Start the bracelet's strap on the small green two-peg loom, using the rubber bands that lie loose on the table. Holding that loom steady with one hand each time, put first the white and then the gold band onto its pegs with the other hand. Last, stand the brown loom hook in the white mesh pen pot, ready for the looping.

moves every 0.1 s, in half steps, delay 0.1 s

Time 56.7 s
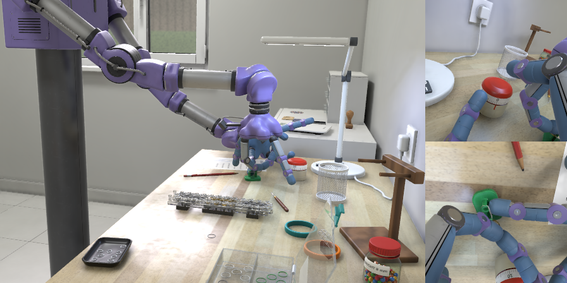C512 R539589557506600505580492560000t500498660i615500677m500512660r371500671 L562573575559494419459412477045t500532679i646500658m500468679r350500653

Lr491492487
Lr491493487
Lr491493487
R502502500500498500500 Lr491493487
R504502501 Lr491492487
R507502502500496500500 Lr491492487
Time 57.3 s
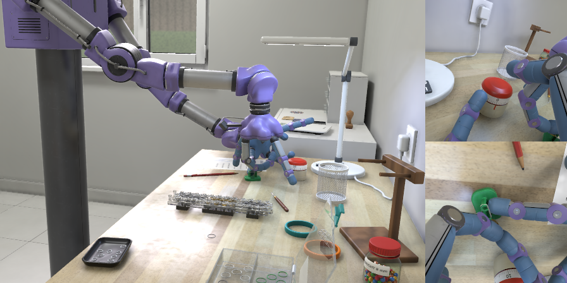C512 R540589557506600505579492560000t500498660i615500677m500512660r371500671 L562573575559494419459412477045t500532679i646500658m500468679r350500653

R507500504500496500500 Lr491492487
R507502504500494500500 Lr491493487
R507502504501494498500 Lr491493487
R507500502503496497500 Lr491493487
R504500501 Lr491492487
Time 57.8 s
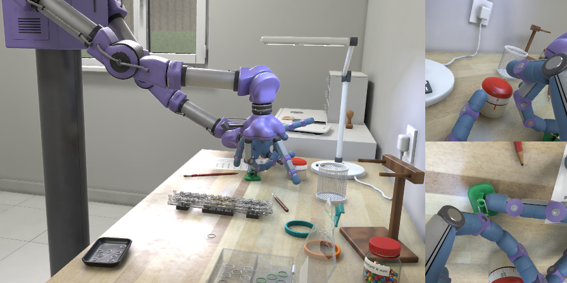C512 R542589559507600506576491564000t500498660i615500677m500512660r371500671 L562573575559494419459412477045t500532679i646500658m500468679r350500653

Lr491492487
Lr491493487
Lr491493487
Lr491493487
R499502502500494500500 Lr491492487
R498502507500488500500 Lr491492487
R494500510500482500500 Lr491493487
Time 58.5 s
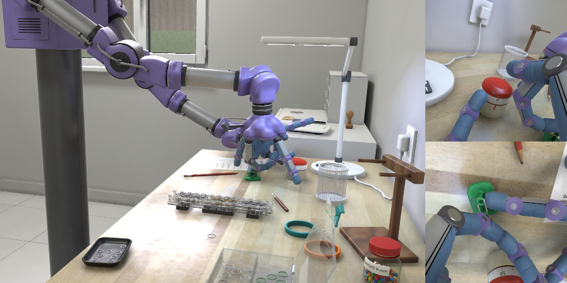C512 R542589559507600507575490565000t500498660i615500677m500512660r371500671 L562573575559494419459412477045t500532679i646500658m500468679r350500653

R494500510500480500500 Lr491493487
R494500510500480500500 Lr491493487
R494500508500482500500 Lr491492487
R494500508500484500500 Lr491492487
R493500506500484500500 Lr491493487
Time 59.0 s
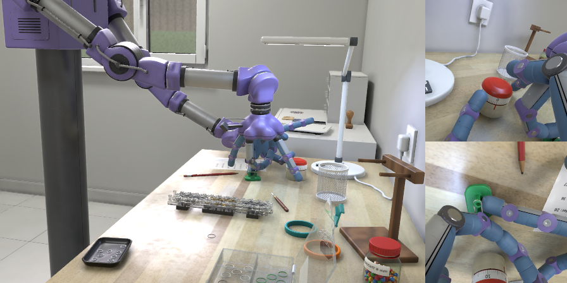C512 R540589561506599508563490577000t500498660i615500677m500512660r371500671 L562573575559494419459412477045t500532679i646500658m500468679r350500653

R495500503500488500500 Lr491493487
Lr491493487
R500500500 Lr491492487
Lr491492487
Lr491492487
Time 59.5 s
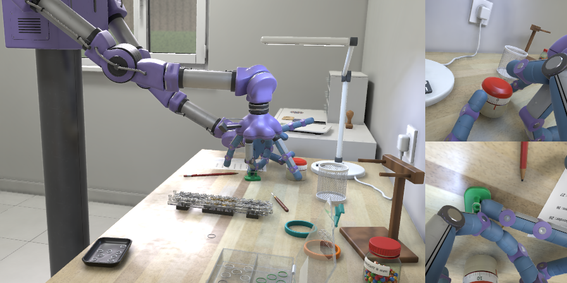C512 R539589562506599508557490582000t500498660i615500677m500512660r371500671 L562573575559494419459412477045t500532679i646500658m500468679r350500653

Lr491493487
Lr491493487
Lr491493487
Lr491492487
Lr491492487
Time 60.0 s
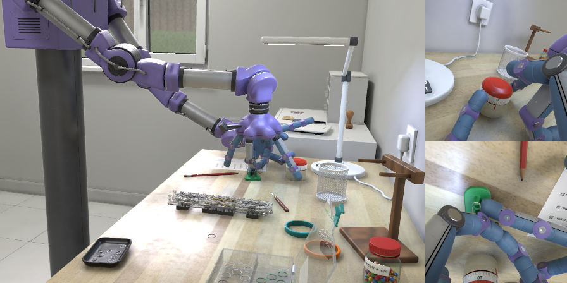C512 R539589562506599508557490582000t500498660i615500677m500512660r371500671 L562573575559494419459412477045t500532679i646500658m500468679r350500653

Lr491493487
Lr491493487
Lr491493487
Lr491492487
Lr491492487
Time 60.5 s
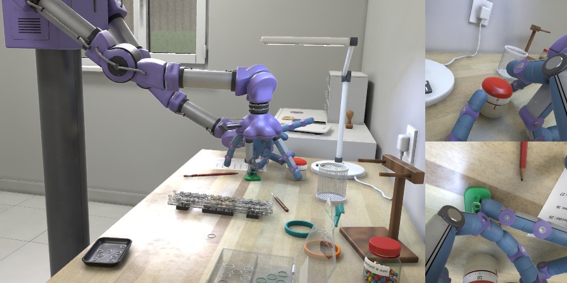C512 R539589562506599508557490582000t500498660i615500677m500512660r371500671 L562573575559494419459412477045t500532679i646500658m500468679r350500653

Lr491492487
Lr491493487
Lr491493487
Lr491493487
Lr491492487
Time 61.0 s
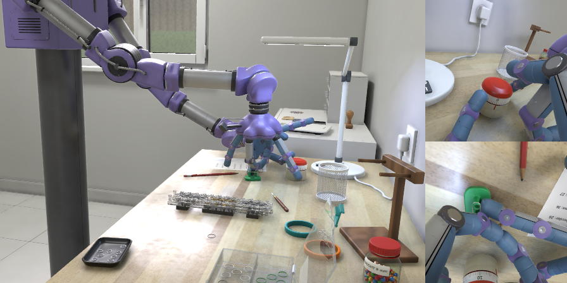C512 R539589562506599508557490582000t500498660i615500677m500512660r371500671 L562573575559494419459412477045t500532679i646500658m500468679r350500653

Lr491492487
Lr491493487
Lr491493487
Lr491493487
Lr491492487
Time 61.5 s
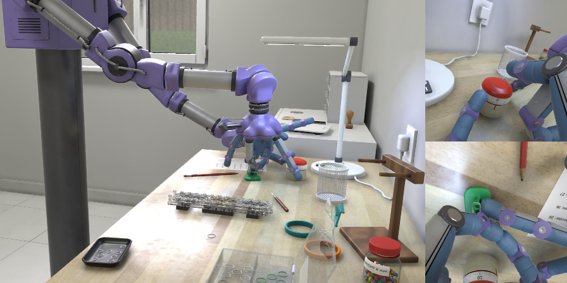C512 R539589562506599508557490582000t500498660i615500677m500512660r371500671 L562573575559494419459412477045t500532679i646500658m500468679r350500653

Lr491492487
Lr491493487
Lr491493487
Lr491493487
Lr491492487
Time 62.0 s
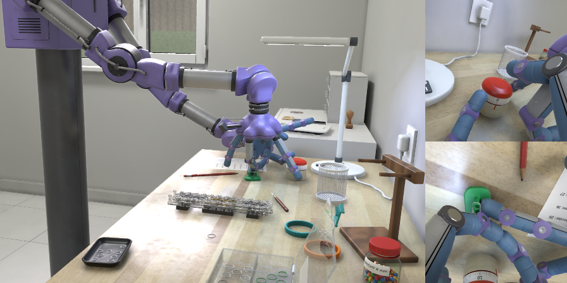C512 R539589562506599508557490582000t500498660i615500677m500512660r371500671 L562573575559494419459412477045t500532679i646500658m500468679r350500653

Lr491492487
Lr491492487
Lr491493487
Lr491493487
Lr491493487
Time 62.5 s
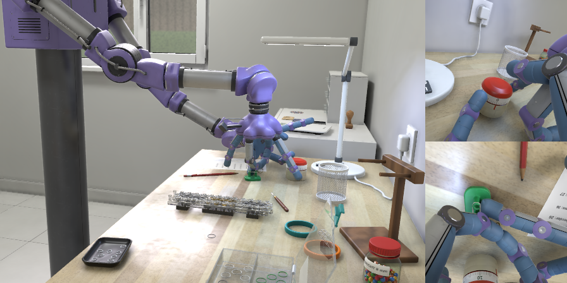C512 R539589562506599508557490582000t500498660i615500677m500512660r371500671 L562573575559494419459412477045t500532679i646500658m500468679r350500653

Lr491492487
Lr491492487
Lr491493487
Lr491493487
Lr491493487
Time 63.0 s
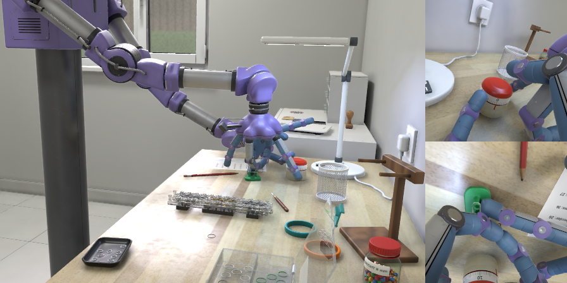C512 R539589562506599508557490582000t500498660i615500677m500512660r371500671 L562573575559494419459412477045t500532679i646500658m500468679r350500653

Lr491492487
Lr491492487
Lr491493487
Lr491493487
R506494484498504500500 Lr491493487
